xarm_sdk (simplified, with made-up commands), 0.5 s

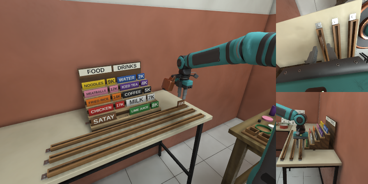R 608 46 74, 0 1 -100, -96 -29 0, 32. Base. Camera -137 458 463, 91 -15 -40, -17 -99 -2
arm.set_servo_cartesian([608.3, 46.3, 74.4, 180.0, 0.4, -73.0])
arm.set_gripper_position(246)
base.move(0.0, 0.0, 0.0)

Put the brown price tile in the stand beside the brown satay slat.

arm.set_servo_cartesian([608.9, 47.4, 70.1, 180.0, 0.2, -73.0])
base.move(-0.1, -0.2, 0.0)
